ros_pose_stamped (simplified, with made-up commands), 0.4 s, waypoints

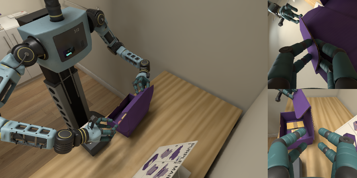R 484 -199 193, 31 84 -44, 94 -32 4, 24, tips 18 -20 131, 19 20 131, -19 20 131, -19 -20 131. L 488 69 190, 38 -92 -5, 63 30 -72, 0, tips 19 9 131, 19 -7 131, -19 -7 130, -19 8 132. Base. Camera 794 -514 865, -37 61 -70, 86 52 0
right_pose: {position: {x: 0.4841, y: -0.1994, z: 0.1935}, orientation: {x: -0.683, y: -0.502, z: -0.442, w: 0.292}}
right_gripper: {position: 0.0244}
right_thumb: {thumb_x: 0.0184, thumb_y: -0.0204, thumb_z: 0.1310}
right_index: {index_x: 0.0186, index_y: 0.0203, index_z: 0.1311}
right_middle: {middle_x: -0.0186, middle_y: 0.0203, middle_z: 0.1312}
right_ring: {ring_x: -0.0186, ring_y: -0.0201, ring_z: 0.1315}
left_pose: {position: {x: 0.4877, y: 0.0693, z: 0.1898}, orientation: {x: 0.136, y: 0.712, z: -0.575, w: 0.379}}
left_gripper: {position: 0.0000}
left_thumb: {thumb_x: 0.0186, thumb_y: 0.0088, thumb_z: 0.1309}
left_index: {index_x: 0.0186, index_y: -0.0071, index_z: 0.1312}
left_middle: {middle_x: -0.0186, middle_y: -0.0073, middle_z: 0.1304}
left_ring: {ring_x: -0.0186, ring_y: 0.0083, ring_z: 0.1320}
base: {forward: 0.0000, left: 0.0000, turn_left: 0.000}

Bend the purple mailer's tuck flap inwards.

right_pose: {position: {x: 0.4843, y: -0.1988, z: 0.1935}, orientation: {x: -0.682, y: -0.506, z: -0.441, w: 0.291}}
right_gripper: {position: 0.0245}
right_thumb: {thumb_x: 0.0184, thumb_y: -0.0206, thumb_z: 0.1310}
right_index: {index_x: 0.0186, index_y: 0.0212, index_z: 0.1311}
right_middle: {middle_x: -0.0186, middle_y: 0.0206, middle_z: 0.1312}
right_ring: {ring_x: -0.0186, ring_y: -0.0204, ring_z: 0.1315}
left_pose: {position: {x: 0.4808, y: 0.0710, z: 0.2098}, orientation: {x: -0.021, y: 0.768, z: -0.617, w: 0.168}}
left_gripper: {position: 0.0092}
left_thumb: {thumb_x: 0.0186, thumb_y: 0.0149, thumb_z: 0.1307}
left_index: {index_x: 0.0186, index_y: -0.0148, index_z: 0.1312}
left_middle: {middle_x: -0.0186, middle_y: -0.0147, middle_z: 0.1309}
left_ring: {ring_x: -0.0186, ring_y: 0.0153, ring_z: 0.1315}
base: {forward: 0.0001, left: -0.0002, turn_left: 0.001}
